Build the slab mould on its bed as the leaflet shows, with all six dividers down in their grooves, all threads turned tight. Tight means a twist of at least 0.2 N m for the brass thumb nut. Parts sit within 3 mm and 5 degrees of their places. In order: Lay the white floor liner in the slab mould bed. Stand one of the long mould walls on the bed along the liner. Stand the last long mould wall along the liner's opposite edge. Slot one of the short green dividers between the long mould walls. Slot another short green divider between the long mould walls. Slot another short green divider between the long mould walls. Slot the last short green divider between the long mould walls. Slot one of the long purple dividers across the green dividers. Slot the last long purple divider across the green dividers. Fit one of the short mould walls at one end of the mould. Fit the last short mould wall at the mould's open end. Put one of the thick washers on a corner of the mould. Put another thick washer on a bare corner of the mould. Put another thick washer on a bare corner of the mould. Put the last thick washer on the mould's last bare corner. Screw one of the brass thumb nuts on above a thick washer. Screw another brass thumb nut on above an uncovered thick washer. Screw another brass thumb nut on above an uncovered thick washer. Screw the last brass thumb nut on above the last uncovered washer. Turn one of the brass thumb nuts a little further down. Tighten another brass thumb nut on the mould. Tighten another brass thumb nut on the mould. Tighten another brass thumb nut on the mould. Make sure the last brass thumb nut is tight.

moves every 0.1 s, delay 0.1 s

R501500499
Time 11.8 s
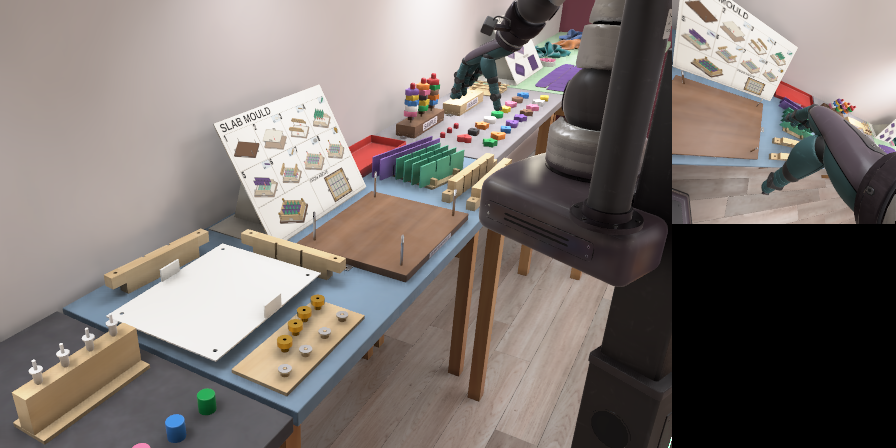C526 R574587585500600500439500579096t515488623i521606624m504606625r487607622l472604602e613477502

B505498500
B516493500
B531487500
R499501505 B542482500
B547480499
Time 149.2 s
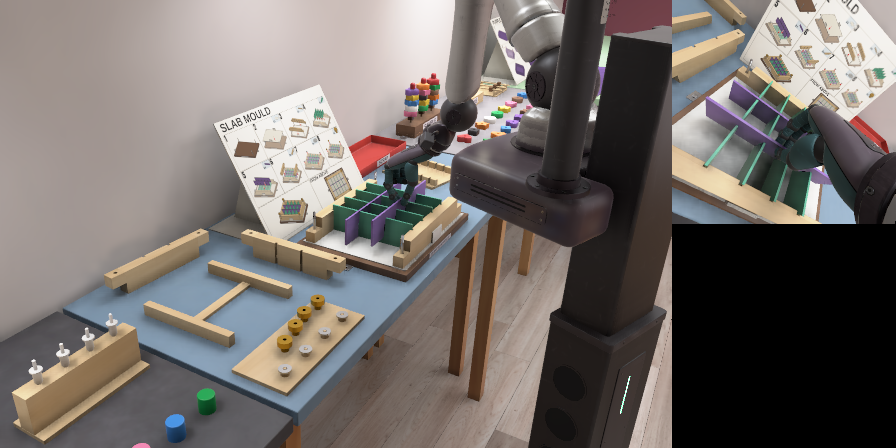C526 R536645580499600495412502547000t514538624i522553625m504553624r490540566l479539560e567506574

R502508500500500500500
hold
hold
hold
Rt500503499i499499499m500500501
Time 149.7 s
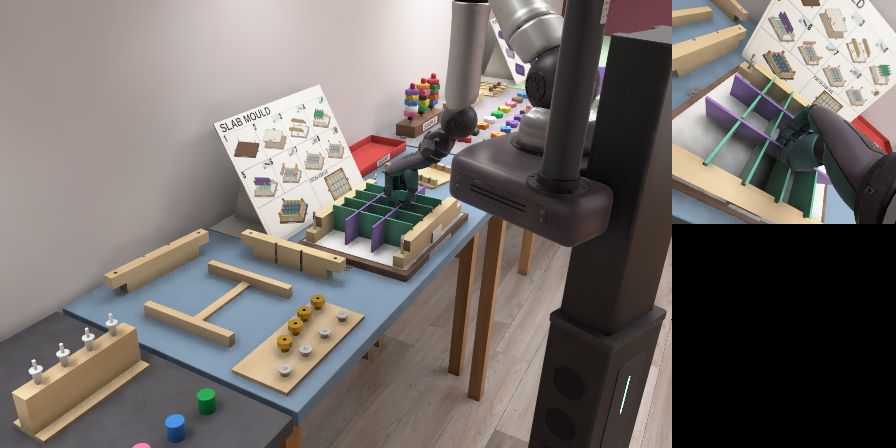C526 R537647580499600495412502547000t515538624i522553625m504552623r490540566l479539560e567508575

Rt500501500i500499500m500499500
Rt500499500i500501500m500501500
Rt500497500i500503500m500503499
R501500499t500497500
R500497499
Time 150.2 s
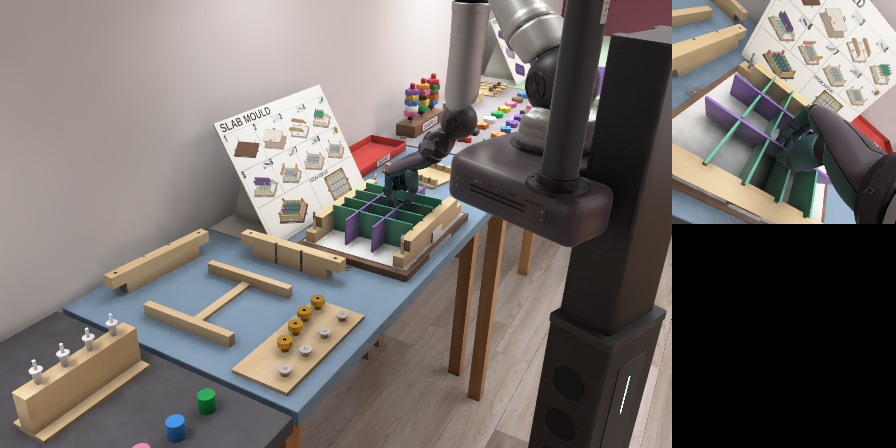C526 R537647580499600495412502547006t515535625i521556625m504555623r490540566l479539560e566508576

R500484499i501502501m501502501
R500469499i502502501m501502502
R501460499m502503502
R502461499i501501500
R502474500i501501500
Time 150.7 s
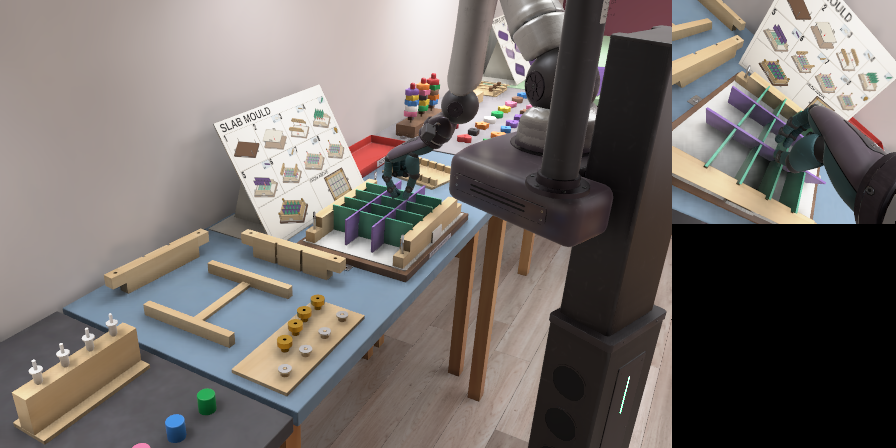C526 R537634580499600495412501547010t515534625i523559625m506559625r490540566l479539560e573497567

R501487500
hold
hold
hold
Rt500494500i500506500m500507500
Rt500482500i500517500m500518500
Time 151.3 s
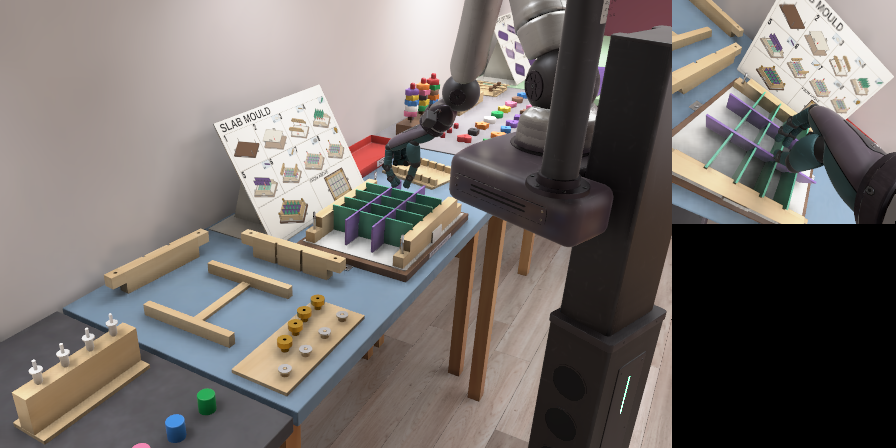C526 R537632580499600495412502547012t515533625i524560626m506560625r490540566l479539560e575494565

Rt500471500i500529500m500525500
Rt500464499i500536500m500535500
Rt501472499i500529499m500530500
Rt501481498m500522500
Ri500507498m500510499
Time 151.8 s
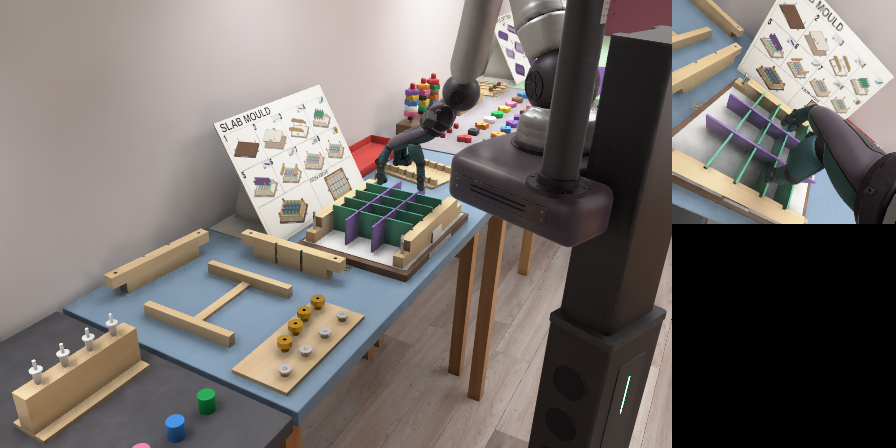C526 R537632580499600495412502547096t515492624i524603625m506603626r490540566l479539560e575494565

Rt500496499i500503499
hold
R499500498500502500500t500505501i500493501m500494500
R488502492500510500500t500512501i500485501m500488500
R475505485501519501500t500513501i500486501m500488500
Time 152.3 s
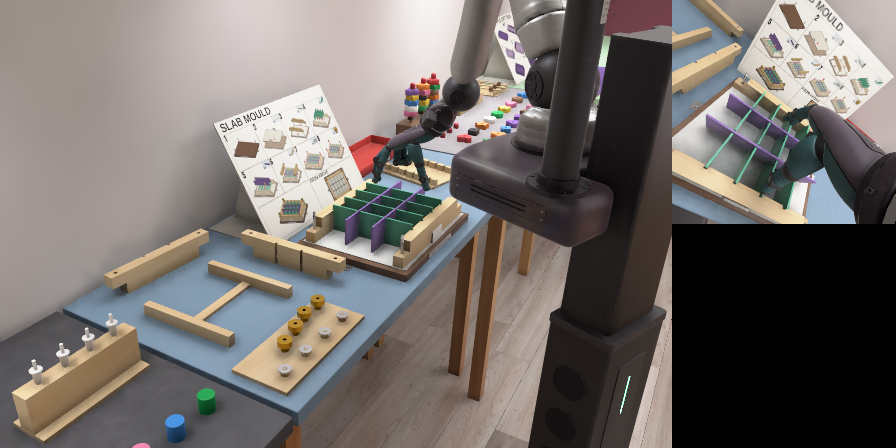C526 R536633579499600495414502550093t515492624i524598626m506601625r490540566l479539560e573494564

R465507479502526500500t500511501i500489500m500488500
R462508477502530500500i500489500m500488500
R462508476502532499500t500503499i500489500m500488500
R463508477502532499500t500501498i500489500m500488500
R463508477503531499500t500506499i500488500m500488500
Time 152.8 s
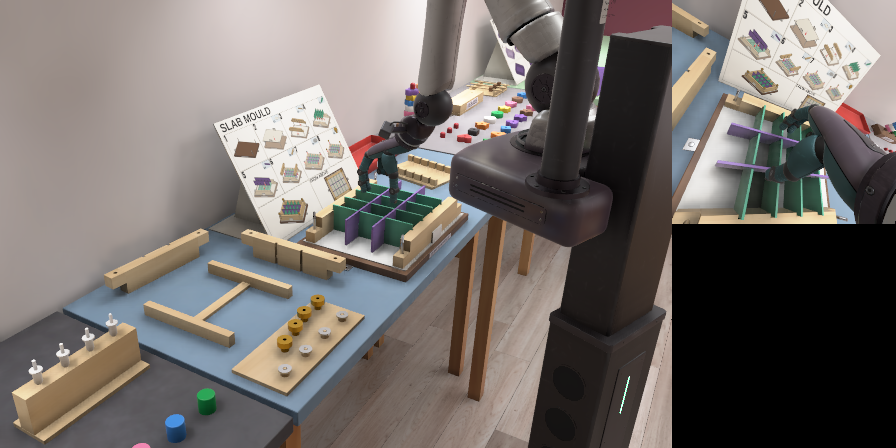C526 R519636570497600497443500582062t515504625i524579626m506582625r490540566l479539560e544497545

R464507477503530499500t500510500i500495500m500488500
R466506479502528500500t500511500i500494500m500495500
R468506480501525500500t500511500m500496500
R469506481501524500500t500511500e480514464
R464507479502527500500t500502499i500497499m500496499e485516492
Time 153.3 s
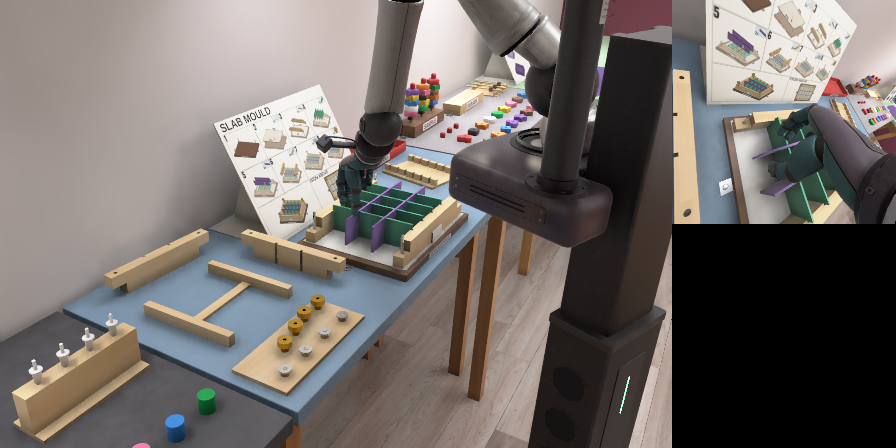C526 R504639561497600501481498598037t515519625i524570626m506571625r490540566l479539560e528503518

R460508476501532499500t500501500i500500499m500499500e484521512
R456511473501537498500t500502500i500499500m500499500e479530515
R452513470500541498500t500508499i499498500m500498500r500500499l500500499e473540510
R455516470500539498500t500504500i500501500m500501500r500500501l500500499
R465518475499531499500l499500500
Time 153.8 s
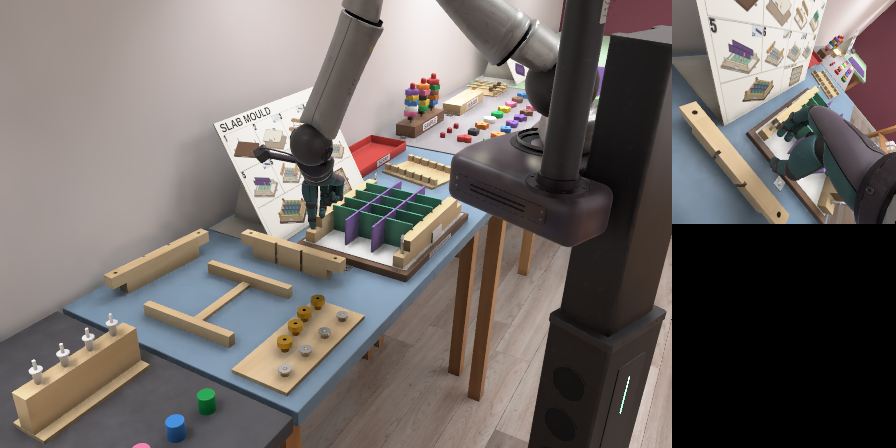C526 R485644551500600505530495595030t515524624i523568625m506569625r490540565l479539559e519517522

R478517484499520499500r500500501l500500501
R490510493
Rl501500500
hold
hold
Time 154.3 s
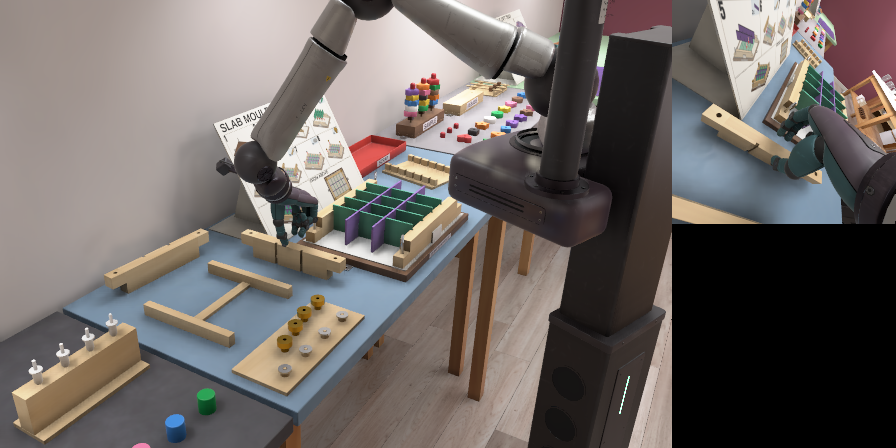C526 R478649545503600504551495586032t515524624i524570625m506571625r490540566l479539560e514526523

hold
R500506500
R500513500
R500518500
R501517500
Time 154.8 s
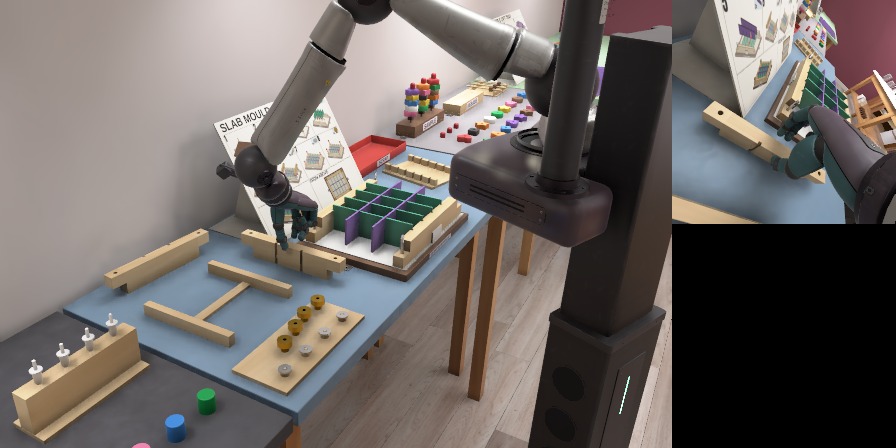C526 R477653546502600504551496586032t515524624i524570625m506571625r490540566l479539560e513529523

R502512500
hold
hold
hold
Rt500505500i500497500m500495500
hold
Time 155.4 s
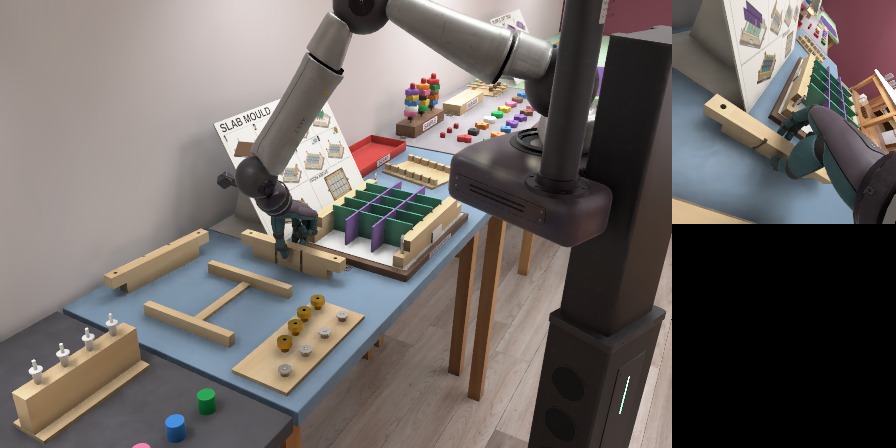C526 R477656546502600504551496586031t515524624i524570625m506570625r490540566l479539560e512531523

Rt500505500i500497500
Rt500505500i500497500m500495500
Ri500497501m500495500
Rt500499500i500497501m500500499
Ri500496500m500501499
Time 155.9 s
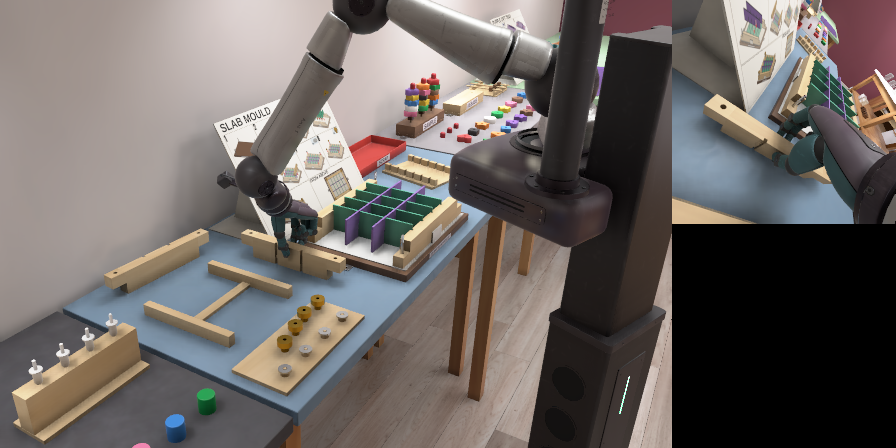C526 R477656546502600504551496586023t515528625i524565626m506565625r490540566l479539560e512531523

Rt500504499i500498499m500497499
Rt500510498i499497499m500494499r500500498l500500499
Rt501515496i499495498m500493498r500500497l500500497
Rt501515496i499494499m500493498l501500497
Ri499493498m499492497r500500497
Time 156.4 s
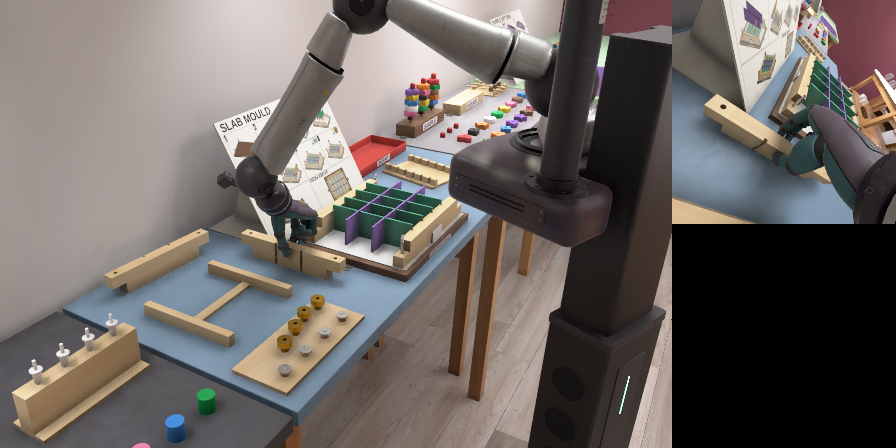C526 R477656546502600504551496586020t515530624i524565625m507565625r490540564l479539557e512531523

Rr500500497l501501497
hold
Ri499494498r500500497
R501499500500501500500r500500497l500500498
R501497500
R501484500r500501497l500500498
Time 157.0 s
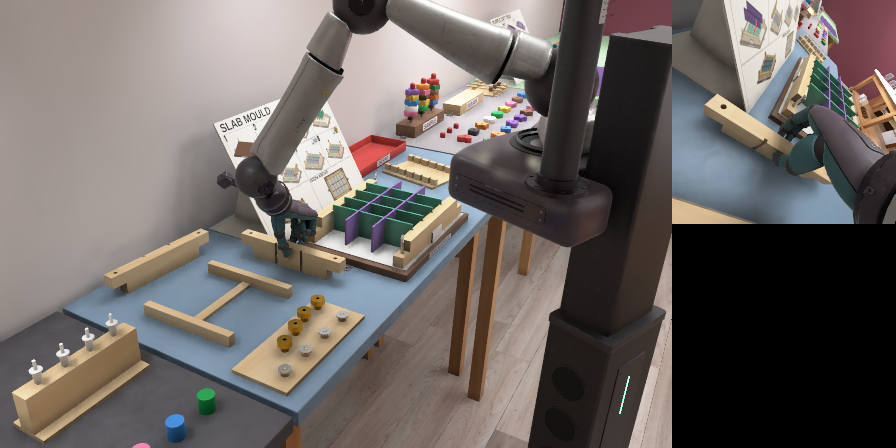C526 R477656546503600503552496586020t515530624i523564625m506564625r490540559l479540553e512531523

R501468500e509477498
R502451500e516463498
R503440500r499501499l500501499e521457498
R506436503e526455501
R511439509
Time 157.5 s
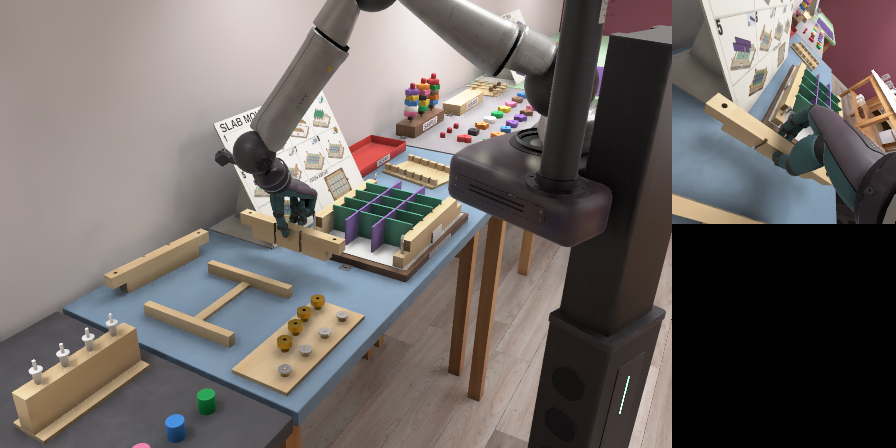C526 R478636546502600504552496586020t515530625i523564625m506564625r490541557l479541552e519516523

R524455522500500500500r500502499l500501499
R537472533
R546488541
R549495544e522480515
R549499545e519484514
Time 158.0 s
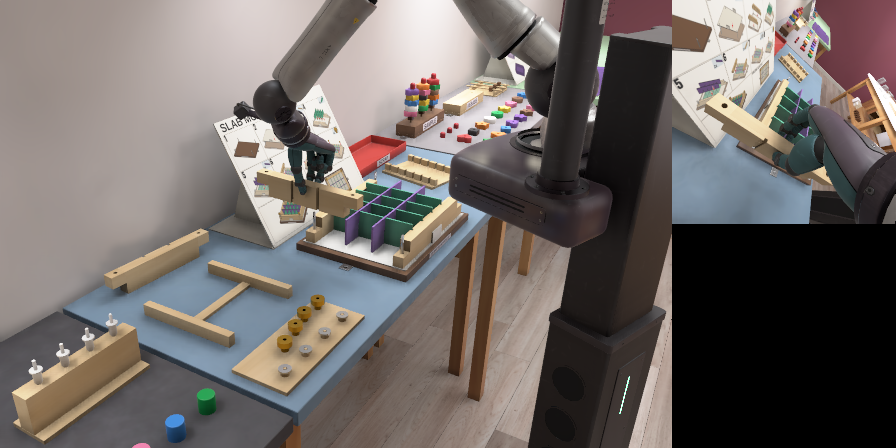C526 R490624558502600503552496586020t515530625i523564625m506564625r490543556l478542551e532502529

R549499544
R550499544
R550499544
R550500545
R549500545e515494514
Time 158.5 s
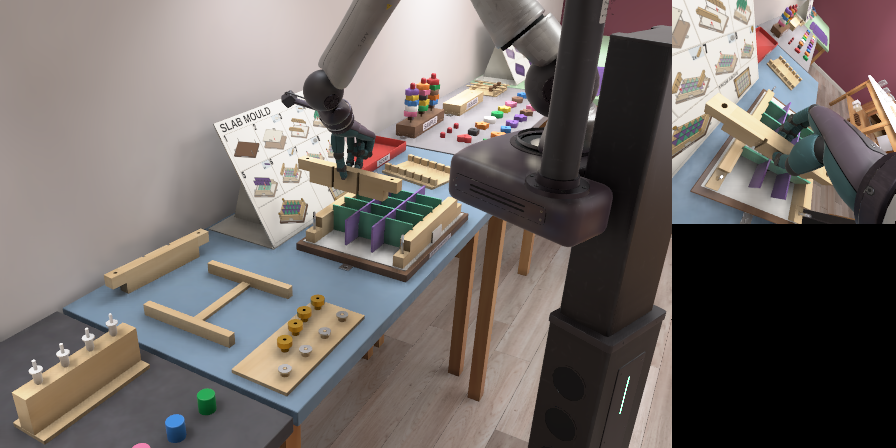C526 R513624580502600503551496586020t515530625i523564625m506564625r490543556l478542551e540497537

R550500544
R549499544
R550499544
R549500545
R549504544
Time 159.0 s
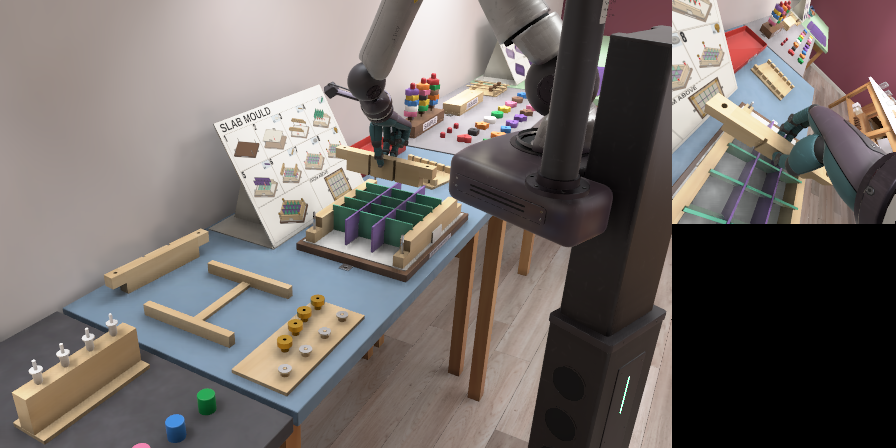C526 R532624599502600503552496586020t515530625i523564625m506564625r490543556l478542551e547495544

R547508541
R536516532e495515519
R524522520e486520515
R511518509e486516509
Re492509504
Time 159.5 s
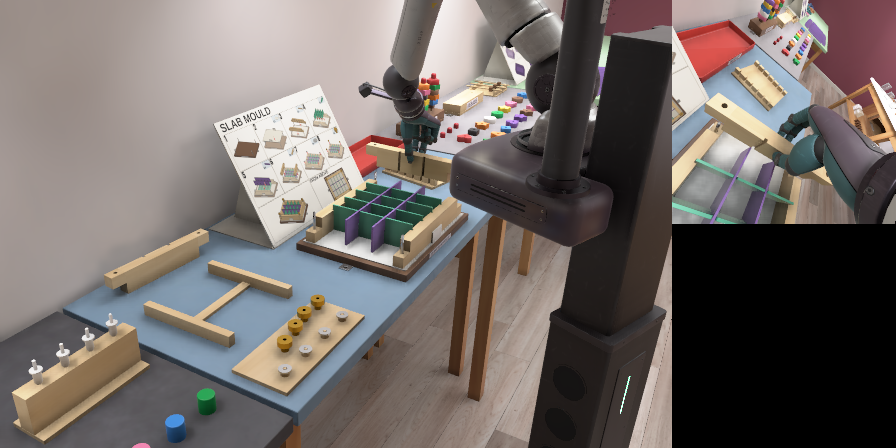C526 R548631614502600503552496586020t515530625i523564625m506564625r490543556l478542551e545501553

hold
hold
R501504500500498500500
R501509500499497500500
R501512500
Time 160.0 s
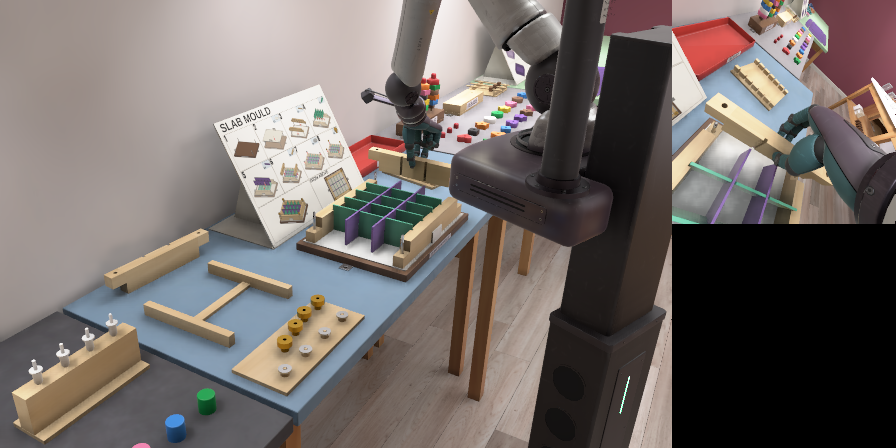C526 R548633614502600503550496586020t515530625i523564625m506564625r490543556l478542551e544502553

R502511500499499500500
hold
R501502500t500513496i500495499m500492496
hold
hold
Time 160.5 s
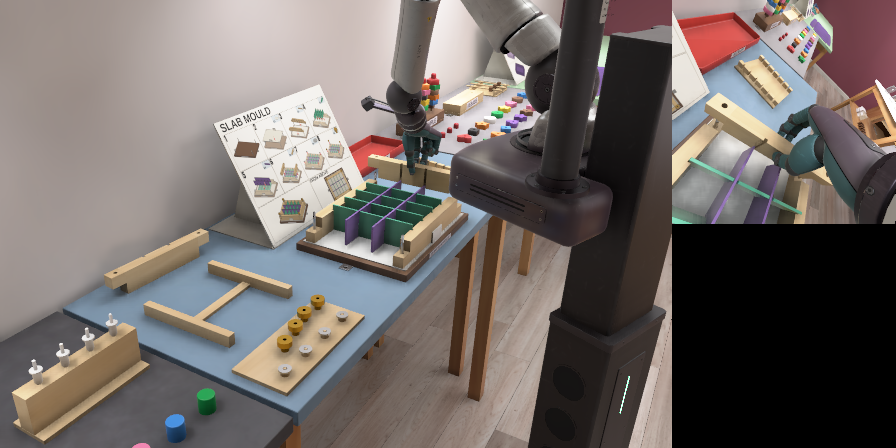C526 R548637615502600502549497587020t515530624i524565625m506564625r490543556l478542551e542505554

R501506499499500500500
R501512499
R501515499
R501513499
hold
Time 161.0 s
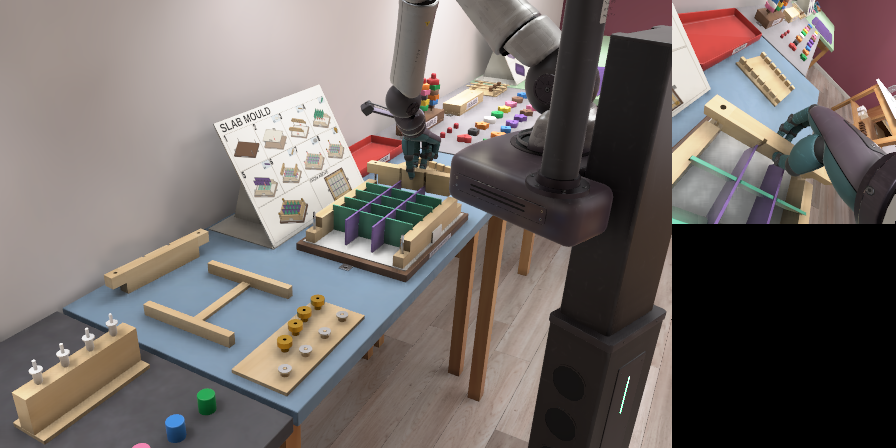C526 R548641614502600501549498587020t515530624i524564625m506564625r490543556l478542551e540508556

hold
hold
hold
R501503500500500502500
R502507500500500503500
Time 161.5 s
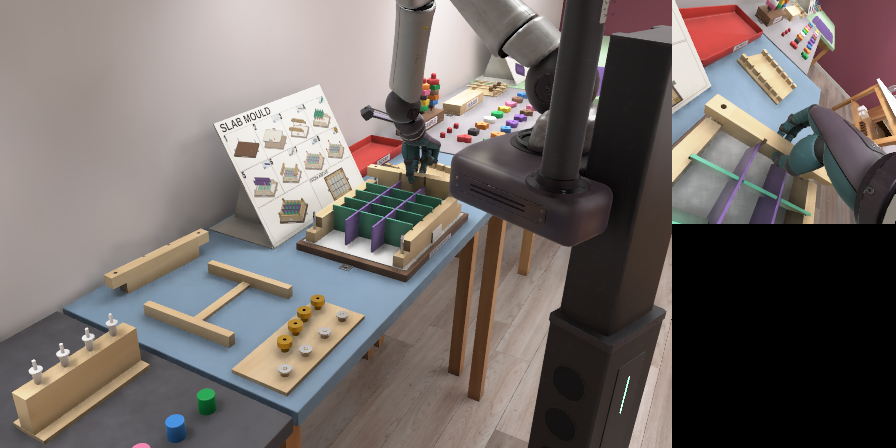C526 R548642614502600501549498587020t515530624i524564625m506564625r490543556l478542551e539509556

R502510500500500503500
R502509500
R501506499
hold
hold
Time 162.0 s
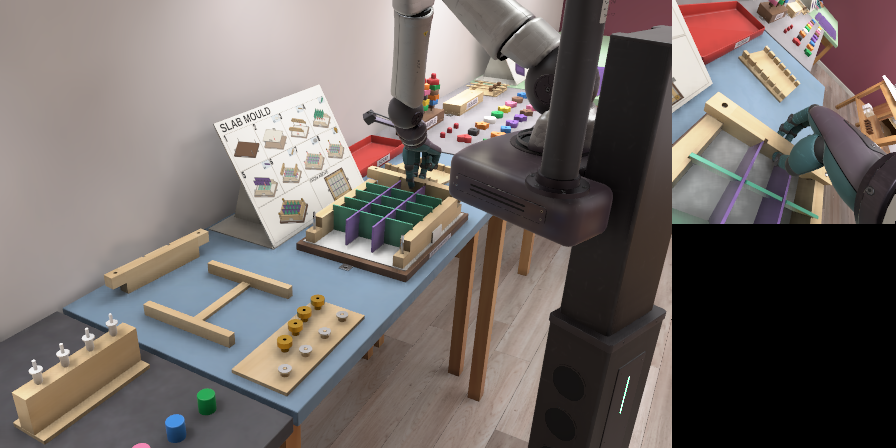C526 R548646614499600501549499587020t515530624i524564625m506564625r490543556l478542551e537512557

hold
R501497500499500499500
R501494500498501498500
R501492501498501497500
R501493500497501496500
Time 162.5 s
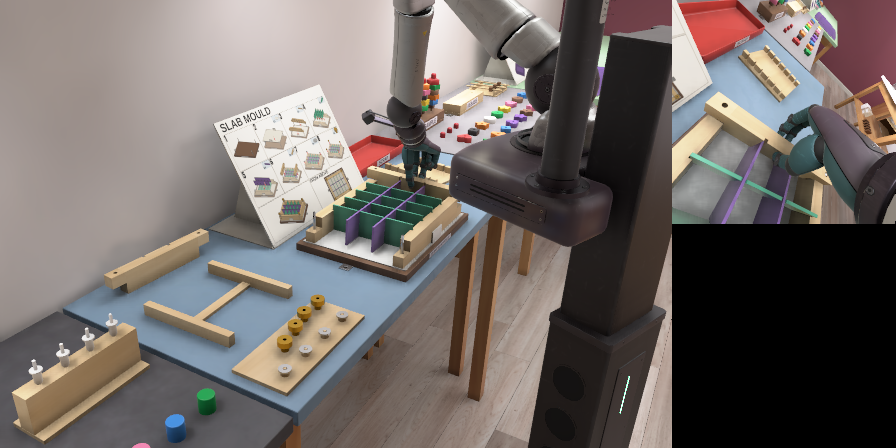C526 R548645614501600500550499587020t515530624i524564625m506564625r490543556l478542551e539511558

hold
hold
R501498500
hold
hold
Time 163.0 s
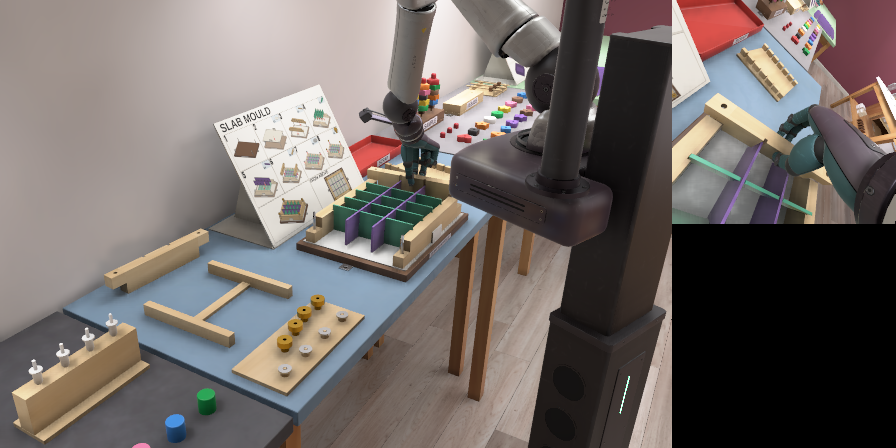C526 R548644614504600498550500586020t515530624i524564625m506564625r490543556l478542551e541510559

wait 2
R502500499501500502500
R502501499502499503500
R502504499
R502506499
R502505499e492507498
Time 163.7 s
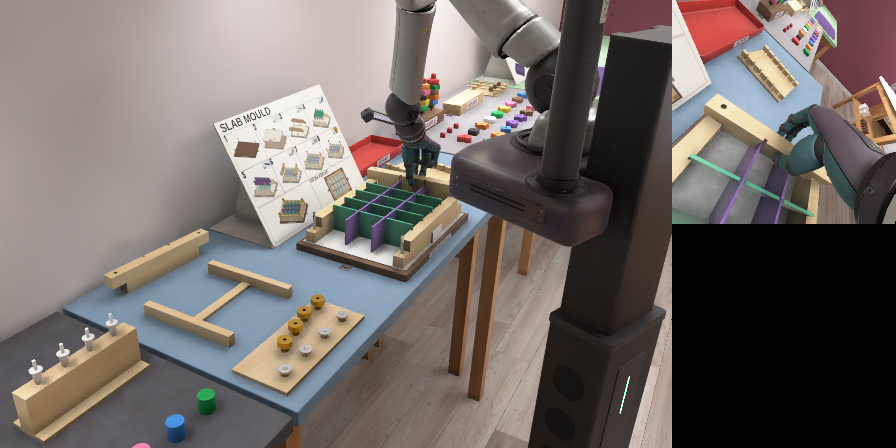C526 R548645614502600499550500587020t515530624i524564625m506564625r490543556l478542551e539511558

Re494505497
R501500499
hold
hold
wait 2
R501505499501501501500
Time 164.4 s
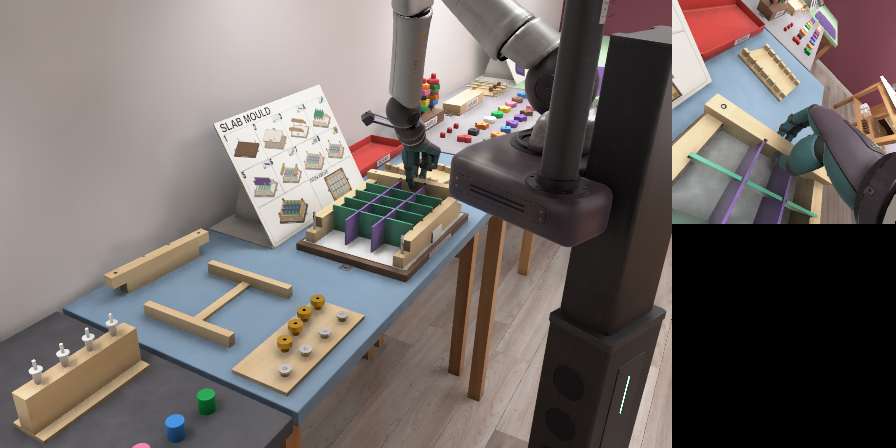C526 R548646614501600500550500587020t515530624i524564625m506564625r490543556l478542551e537512557

R501511499
R501513499
R501511500501500501500
R501506500
hold
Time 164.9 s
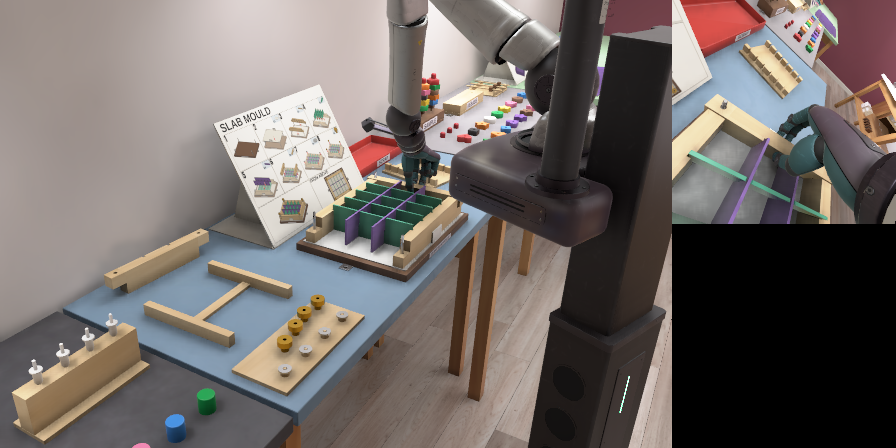C526 R548651614500600501550499586020t515530624i524564625m506564624r490543556l478542551e533517557

hold
Rt501514496i499494498m500492497
hold
R502500500t501510498i499496499m500494498
Rt500503499i500499500m500498499
Rt500499500i500501500m500501500
R501500499t500497500i500504500m500503500
Rt500496500i500506500m500505500
Rt500495499m500506500r500498504l500498504
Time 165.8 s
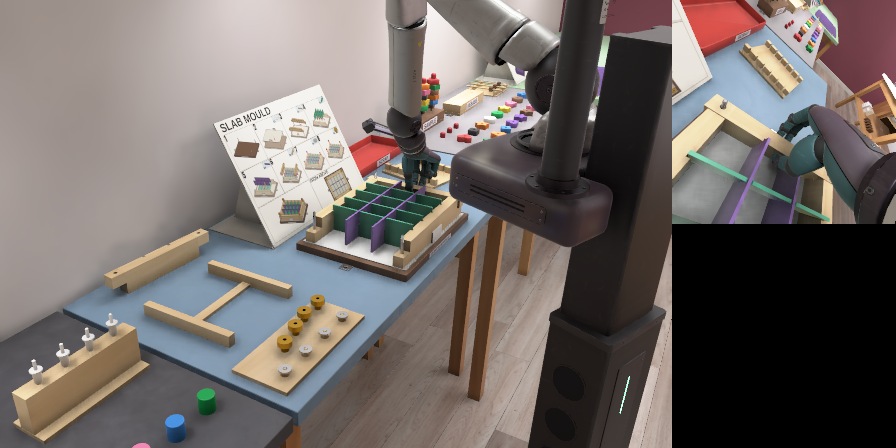C526 R548651614500600501550499586028t515526625i524569625m507568624r490543556l478542551e533517557

Rt500496500m500504501r500499504l500499503
Rt500498500r500498507l501498506
Rl501499503
Rr500500504l500500502
R501497500r500500502l500500502
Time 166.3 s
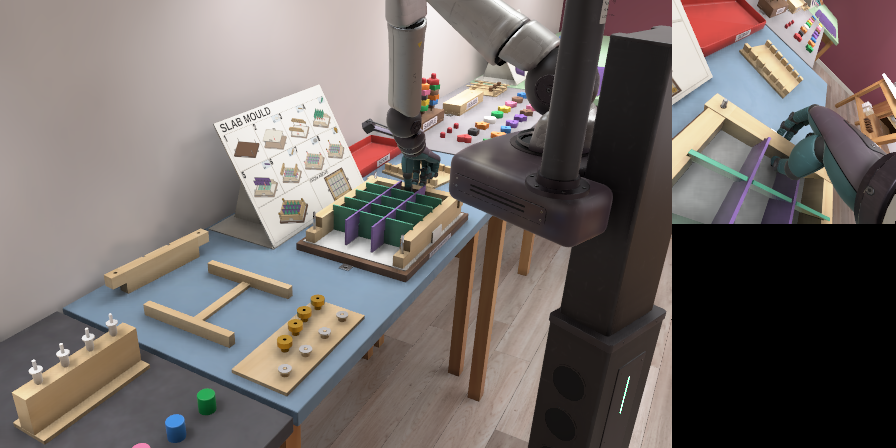C526 R548651614500600501550499586033t515523624i524571625m507571625r490541564l478540556e533517557

R501485500r500500502
R499471498500499500500
R489461490500496500500r500500502l500500502
R477461480500491500500
R463473470500486500500
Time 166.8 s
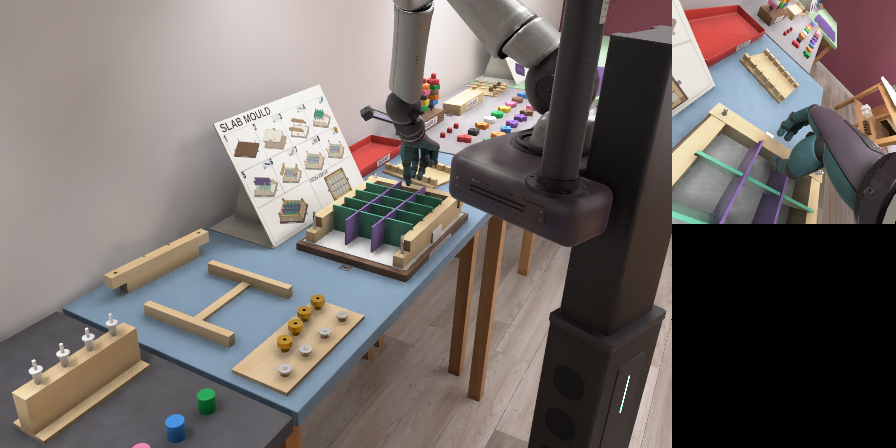C526 R543638610500600501544499590033t515523624i524571625m507571625r490541566l478539559e539506552

R455486464500483500500
R450496461500481500500
R449499461501481500500e485498472
R449500460501481500500e485500472
R449500460500481500500e486501474
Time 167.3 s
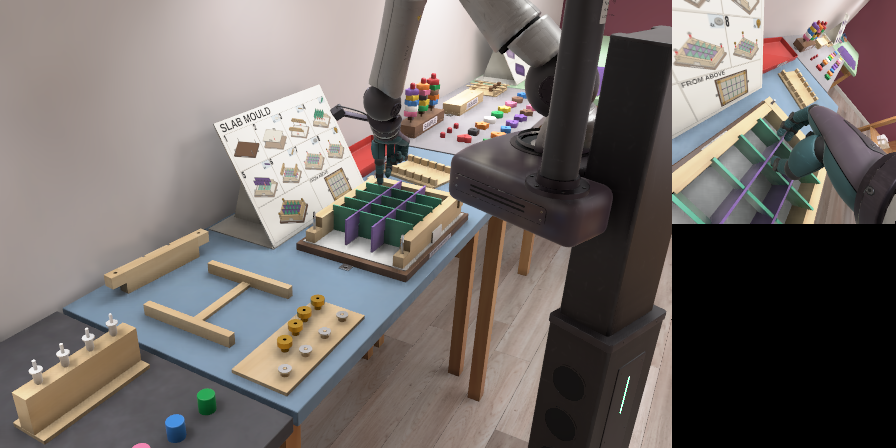C526 R523636595500600502520498598033t515523624i524571625m507571625r490541566l478540560e535502540

R448500461500481500500
R448500463500482500500
R447500464500482500500
R446499465500482500500
R445499466500482501500
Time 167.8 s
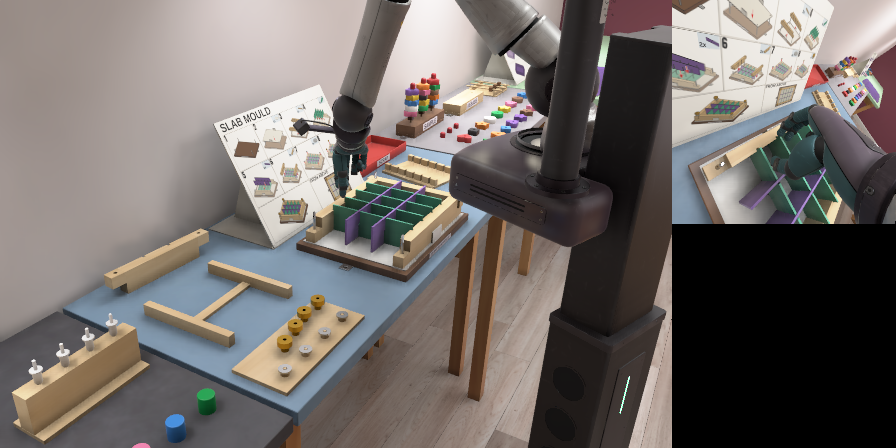C526 R499636578500600502492498600033t515523624i524571625m507571625r490541566l478540560e531503531

R445499467501482501500
R444499469501482501500e488510487
R443500470500482500500e488512489
R442500471500483501500e488513493
R442499472500483501500e488514496
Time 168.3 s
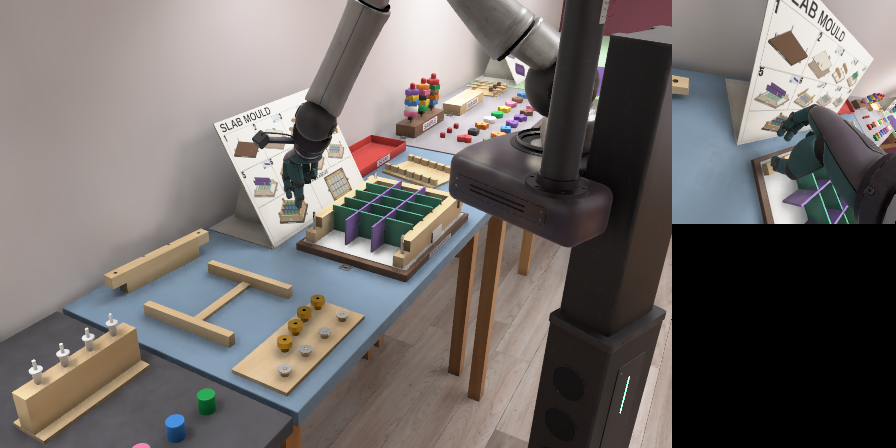C526 R474636563499600503465497594033t515523624i524571625m507571625r490541566l478540560e526507526

R442499474500483501500e487516498
R441499474500483501500
R441499475500484501500
R441499476501484501500
R441499477501484501500
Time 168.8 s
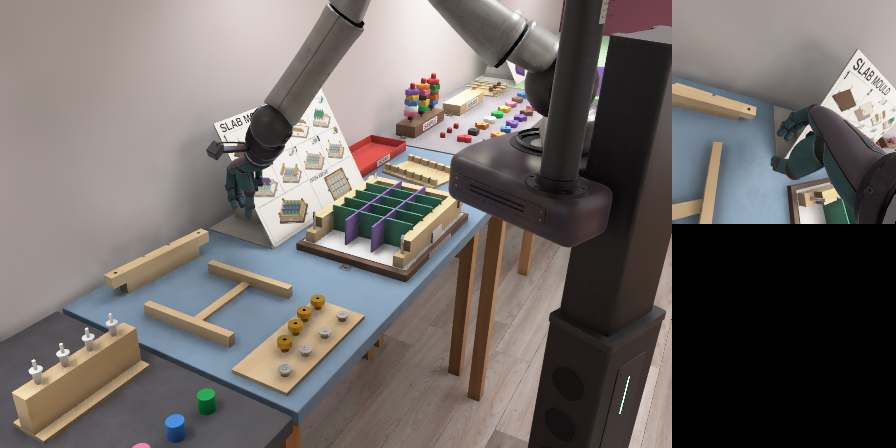C526 R447636552498600503443497582033t515523624i524571625m507571625r490541566l478540560e520516527

R441499477500484501500
R441499477500484501500
R441500478500484501500e484537504
R444510479500485501500
R450520481500487501500
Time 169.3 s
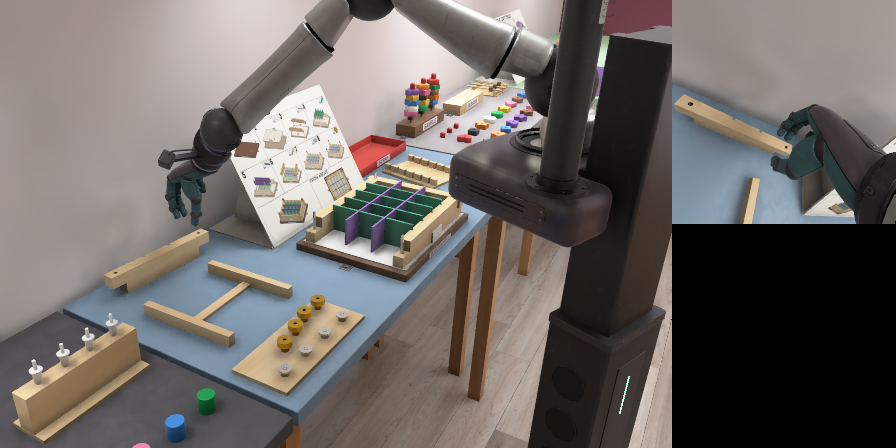C526 R420637541498600503424496565033t515523624i524571625m507571625r490541566l478540560e513531529

R466531487500491501500
R482533493500495501500
R494524497
R499511499500499502500
R501502499
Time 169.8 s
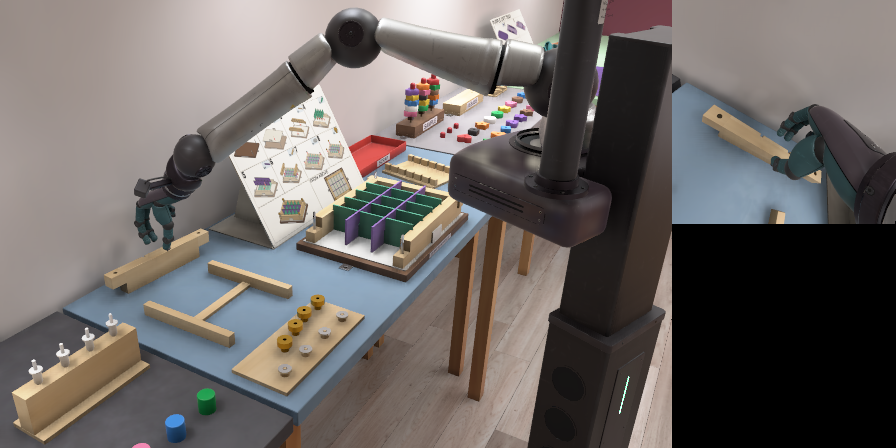C526 R410649537497600503419496558033t515523624i524571625m507571625r490541566l478540560e509547529

hold
hold
R502506501
R502513501501500500500
R502518501
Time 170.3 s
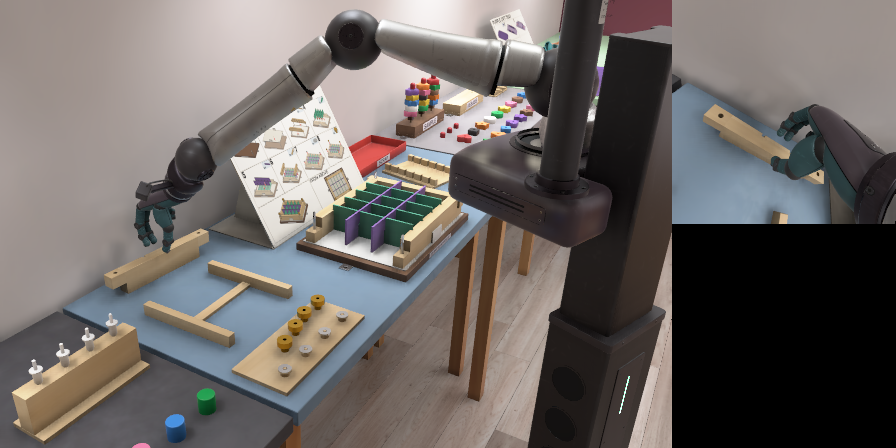C526 R410652537496600503419495558033t515523624i524571625m507571625r490541566l478540560e509548528

R502517500
R502512500
hold
hold
hold
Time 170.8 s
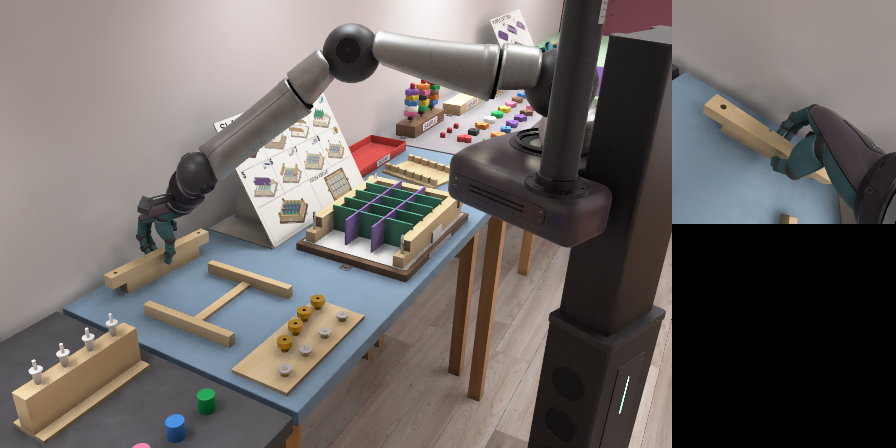C526 R411656537496600503419495558033t515523624i524571625m507571625r490541566l478540560e508552528

hold
hold
R503498500
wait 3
Rt500505500i500495500m500495500
hold
Rt500505500i500495500m500494500
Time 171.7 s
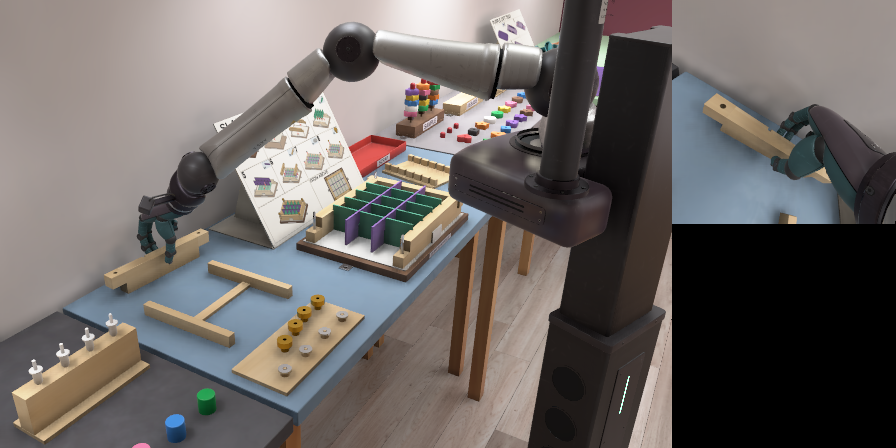C526 R411656537496600503419495558029t515525624i524568625m507568626r490541566l478540560e508552528

Rt500505500i500495500m500494500
Rt500504500i500494500m500497500
Rt500501500i500499500
Rt500506498i499498499m499497498r500500499l501500499
Rt501511497i499496498m499495497r500500497l501500498
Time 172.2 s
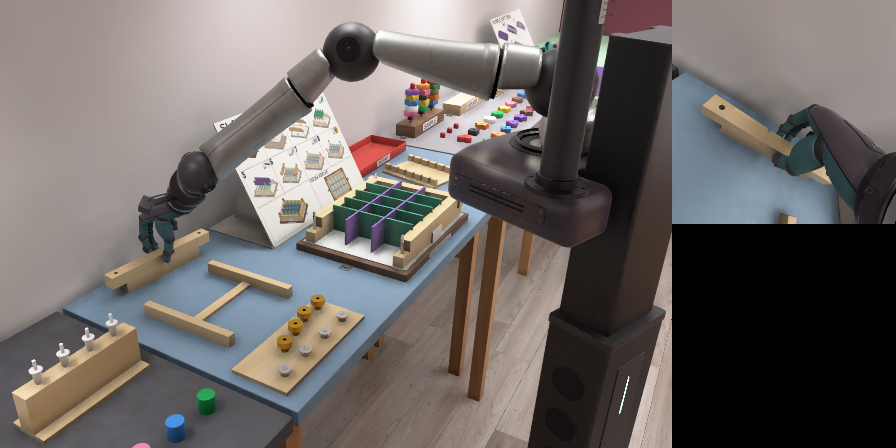C526 R411656537496600503419495558022t515528625i524565626m507564626r490541566l478540559e508552528

Rt501513496i499494498m499493497l501500497
Rr500500497
Rt501513497i499493499m500493498r500500497l501500498
Rt501512497r500500497l500500498
Ri499493498r500500497l500500498
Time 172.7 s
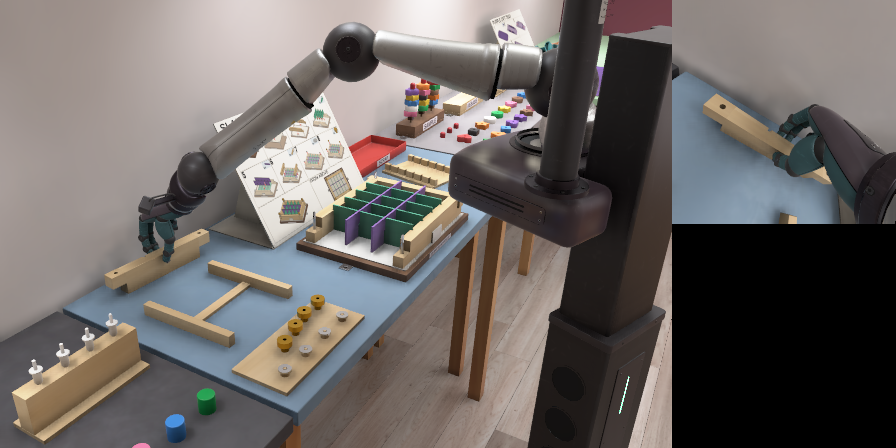C526 R411656537496600503419495558020t515530624i524564626m506564626r490540561l479540555e508552528

hold
R502496499r500500497l500501498
R502484499
R502469500
R503452501500501500500i499494498r500501498l500501498e508464503
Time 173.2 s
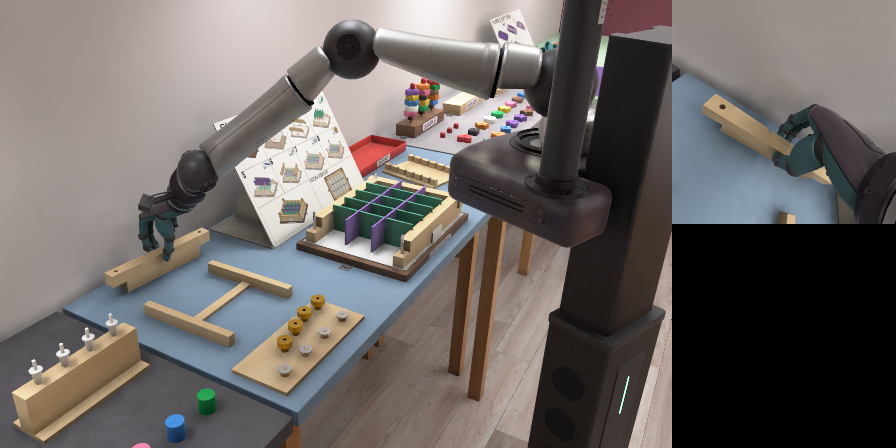C526 R411650537496600503419495558020t515529624i524564625m506564626r490540558l479541553e509548528

R509444501500503500500e510456502
R524448502500509500500e513449497
R541460505500516500500r499501499e516448493
R554475507500522500500e516453487
R560486508500525500500e515461485
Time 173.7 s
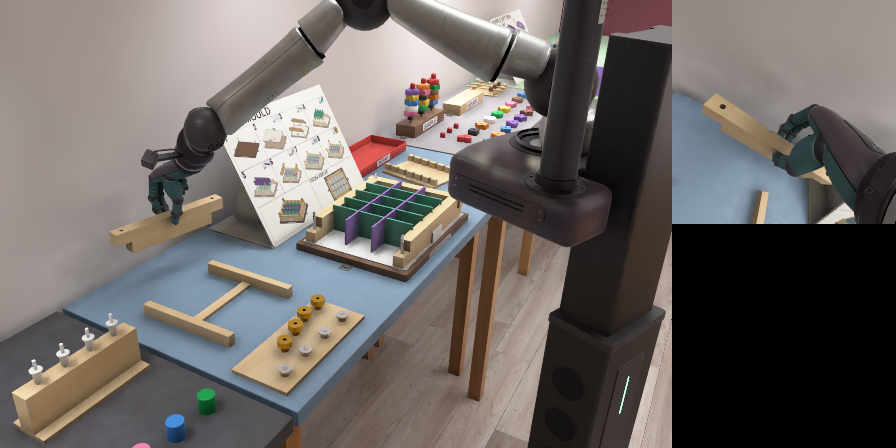C526 R425632539496600504432495573020t515529624i524564625m506564626r490542556l478541551e515526526

R562492508500526499500e514467486
R563494508500527499500e514472488
R564494508500527499500e514474490
R564494509500527500500e514477492
R564494509500526500500e514478494
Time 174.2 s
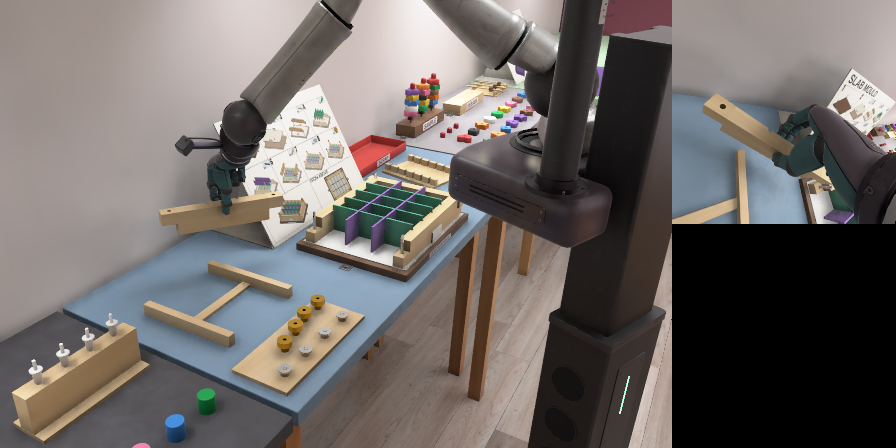C526 R452629544498600504467495594020t515529624i524564625m506564626r490542556l478541551e522512521

R563494509500526499500e514480496
R563494508500526499500e513482497
R563494508500527499500e514483499
R564494508500527499500e514484500
R564494509500527499500e514485502
